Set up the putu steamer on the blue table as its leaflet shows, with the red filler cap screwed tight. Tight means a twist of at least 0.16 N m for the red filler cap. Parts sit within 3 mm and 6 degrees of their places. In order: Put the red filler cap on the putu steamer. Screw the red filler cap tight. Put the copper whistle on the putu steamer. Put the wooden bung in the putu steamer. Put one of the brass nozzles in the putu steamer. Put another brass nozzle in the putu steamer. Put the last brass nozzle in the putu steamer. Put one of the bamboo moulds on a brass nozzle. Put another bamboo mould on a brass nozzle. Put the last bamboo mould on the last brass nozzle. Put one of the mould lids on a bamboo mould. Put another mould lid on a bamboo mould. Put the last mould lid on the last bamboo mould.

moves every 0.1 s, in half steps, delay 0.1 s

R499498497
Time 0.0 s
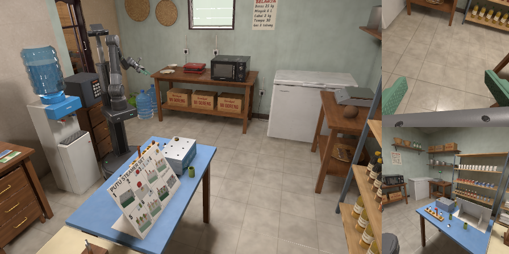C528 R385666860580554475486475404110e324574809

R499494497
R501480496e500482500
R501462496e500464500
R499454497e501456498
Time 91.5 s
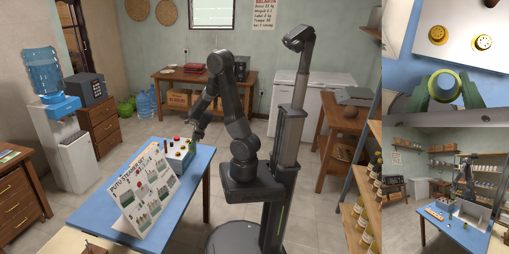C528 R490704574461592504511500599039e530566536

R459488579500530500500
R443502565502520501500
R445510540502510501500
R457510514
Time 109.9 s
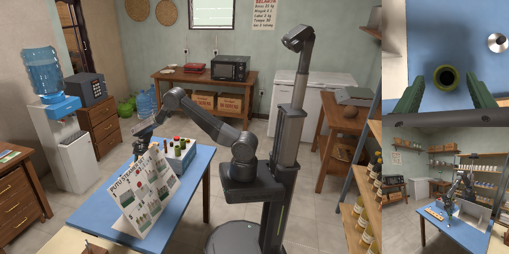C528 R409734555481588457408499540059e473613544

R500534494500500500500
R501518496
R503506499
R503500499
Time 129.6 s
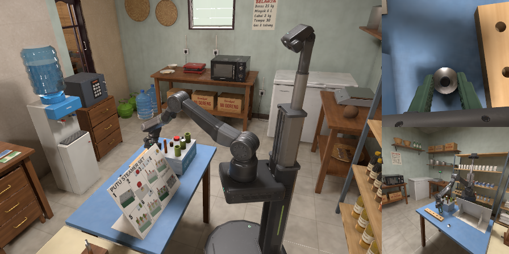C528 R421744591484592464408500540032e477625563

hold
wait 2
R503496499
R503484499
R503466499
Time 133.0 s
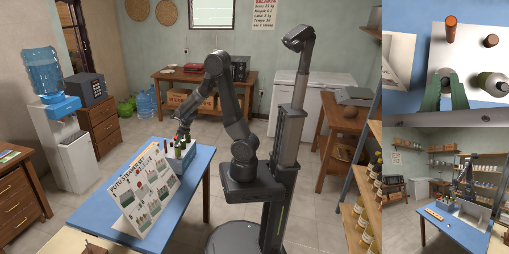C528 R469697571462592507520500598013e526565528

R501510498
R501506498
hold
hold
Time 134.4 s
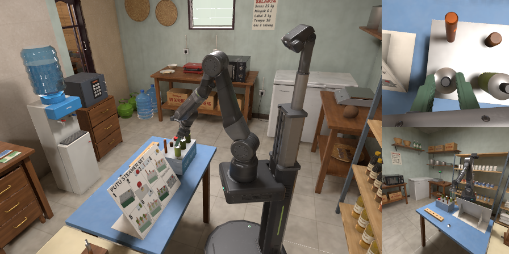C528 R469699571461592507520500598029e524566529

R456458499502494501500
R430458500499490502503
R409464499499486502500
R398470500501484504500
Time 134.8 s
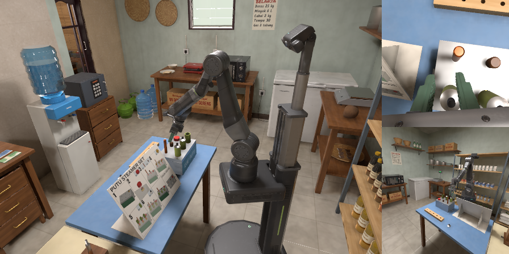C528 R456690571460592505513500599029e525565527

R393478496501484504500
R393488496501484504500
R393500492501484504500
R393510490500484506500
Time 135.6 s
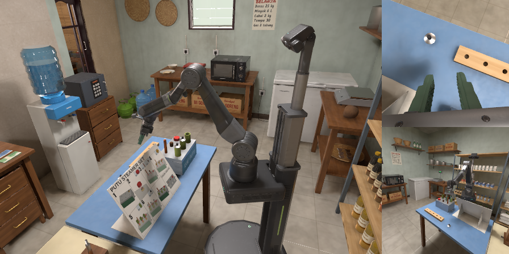C528 R409693568456590495489499599032e499580531

R424566475498486506500
R434576472498486506500
R443584469500486506500
R451588470501488504500
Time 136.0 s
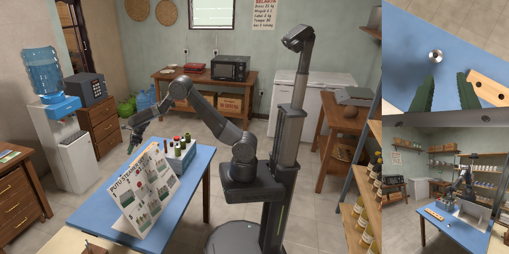C528 R392709562454588490478500598032e483594533

R460592469499488504500
R468590470499490504500
R481572476501492504500
R492548482
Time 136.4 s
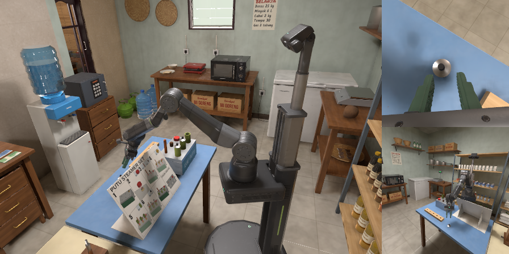C528 R384729555453587485470500595032e471610533

R499522491499498502500
R501506496
hold
hold
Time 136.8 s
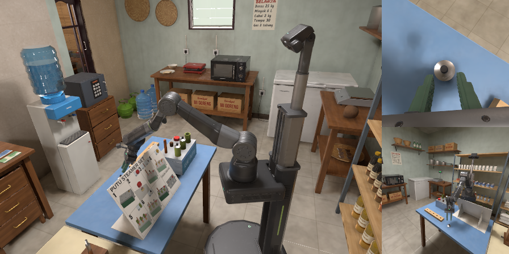C528 R383734554452586484468500595032e468615533

R486516493
R471534486
R475538487
R487528493
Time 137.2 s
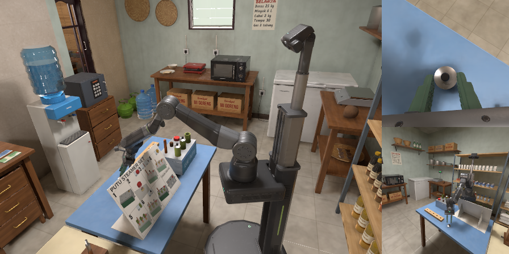C528 R378739552452586484468500595032e466620532

R497518497
R501514498
R503506499
hold
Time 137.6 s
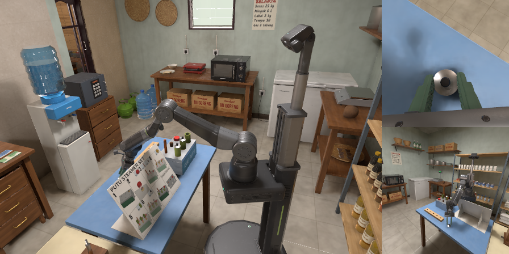C528 R377743552452586484468500595032e463624532

hold
hold
R500498500501500498468
hold
hold
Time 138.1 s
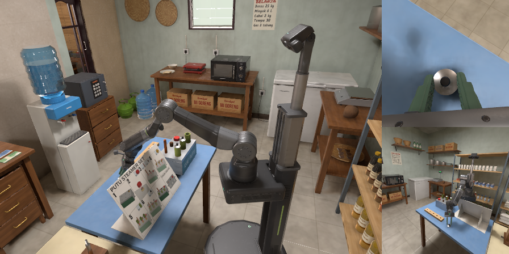C528 R377743552453587484468500595032e463624532

hold
hold
hold
R503496499
R504484499
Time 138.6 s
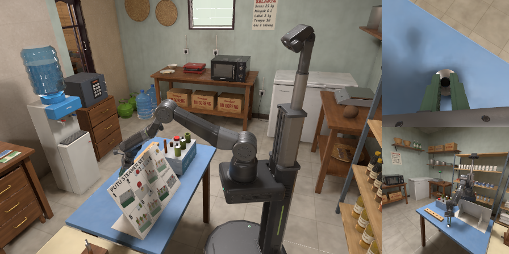C528 R377743552453587484468500595012e463625532

R509468503
R522454514499504502500
R539446529500508500500
R555436543500510500500
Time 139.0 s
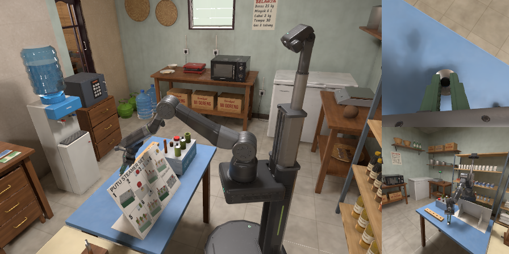C528 R381736554452586485471500596012e466619532

R567434549500512500500
R574434554500516500500
R574438554501516498500
R576440555501516498500
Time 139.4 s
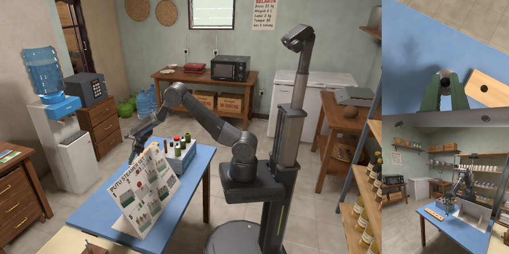C528 R395722566450586490481500598012e477604537

R578442555500518500500
R581444554500518500500
R582446555501518498500
R584448555501520498500
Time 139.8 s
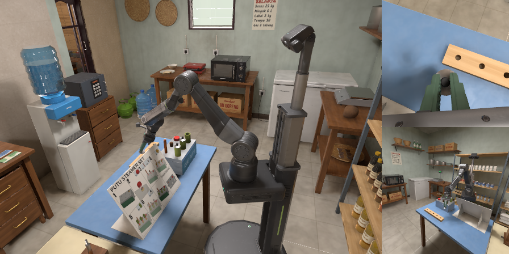C528 R412709578450586497494500600012e490591540

R585450554500520500500
R588452552500520500500
R589454553500522500500
R589458553501522498500
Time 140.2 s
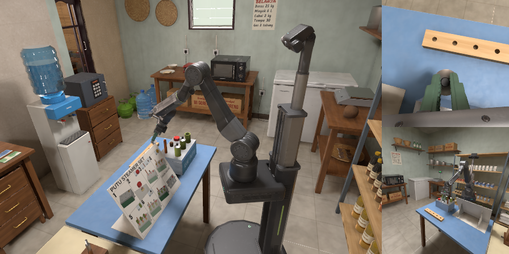C528 R431699591450586505510500600012e504580542

R592462552501522498500
R595466549502522501500
R598470546502524501500
R602478543501524498500
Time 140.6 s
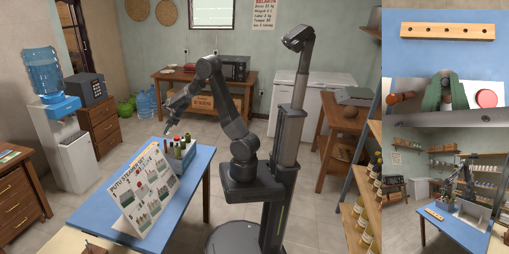C528 R452691602451586514527500596012e517573543

R605488539501524498500
R604504529500524500500
R599516520500522500500
R578522509501516498500
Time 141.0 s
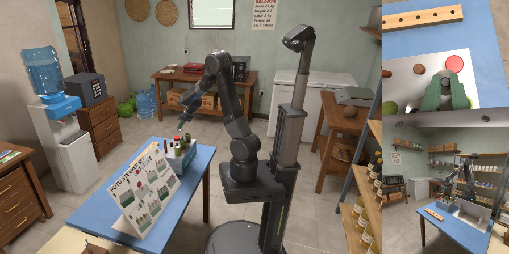C528 R475690610454586522544500590012e529568543

R551520499501510498500
R527514497
hold
hold
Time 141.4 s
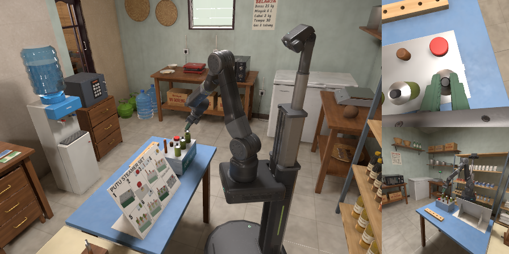C528 R484694611456586525549500587012e532568544

hold
R499508497
R501518498
R500518500
R501514498
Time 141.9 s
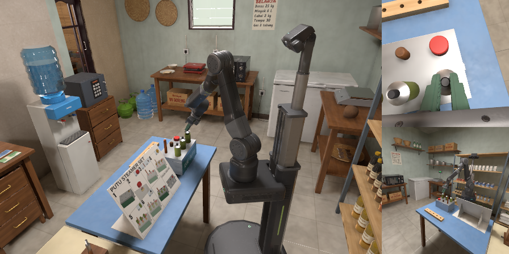C528 R484696611457587525549500587012e531569546

R501514498
R501512498
R501506498
hold
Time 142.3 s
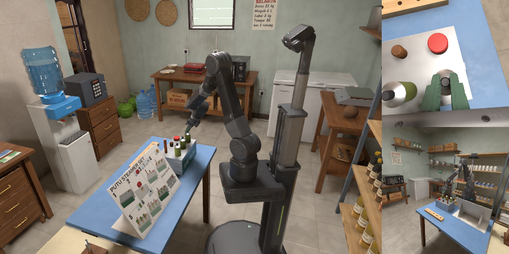C528 R484699611457587525549500587012e529570548

hold
R501500498500500500516
hold
hold
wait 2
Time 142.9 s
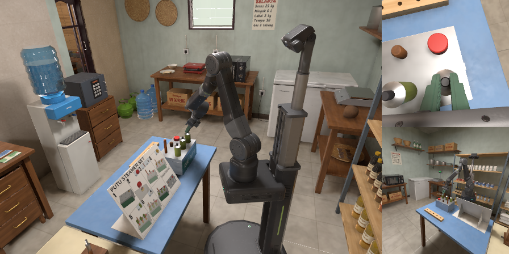C528 R484699611456586525549500587012e530570548

R501498498
hold
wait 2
R505490493
R511480487
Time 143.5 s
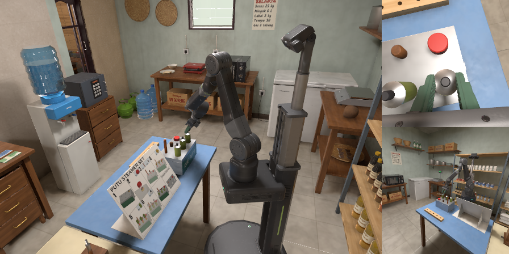C528 R484699611456586525549500587028e530570548

R515464482500498500500
R518448479500496500540
R521434476500496500540
R525426473500496500540
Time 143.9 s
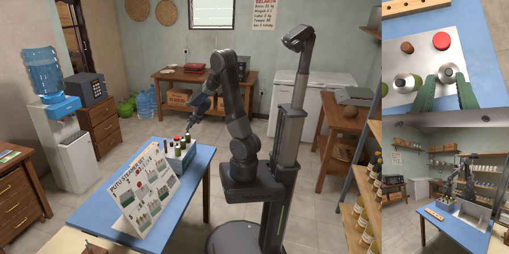C528 R488690607456586524548500588028e535566541

R525426473500496500540
R525436473500496500540
R519460477500498500540
R515482482500498500540
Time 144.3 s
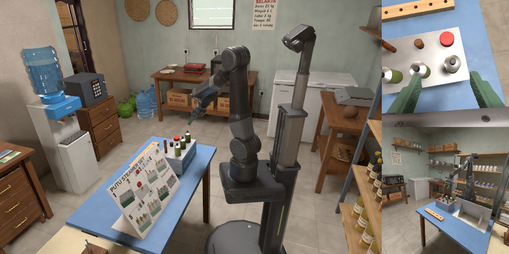C528 R493675601455586523545499589068e546560527

R508496490498498499536
hold
hold
hold
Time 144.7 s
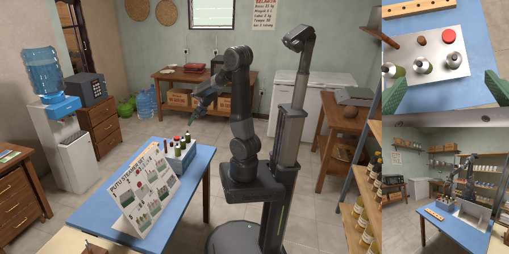C528 R495674600455587522544500590110e548559524

hold
hold
hold
hold
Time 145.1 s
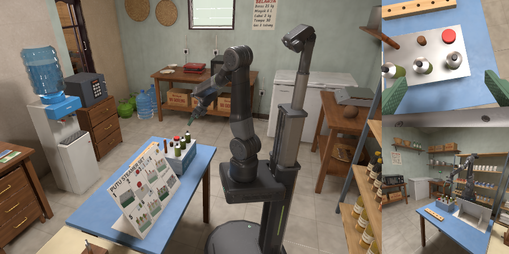C528 R495674600455587522544500590110e548559524

hold
hold
hold
hold
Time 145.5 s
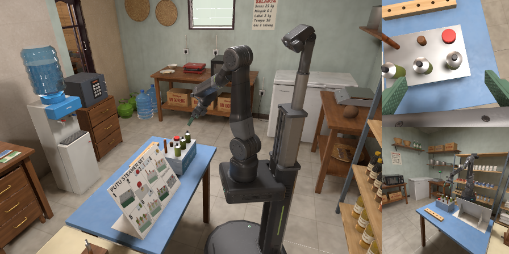C528 R495674600455587522544500590110e548559524

done
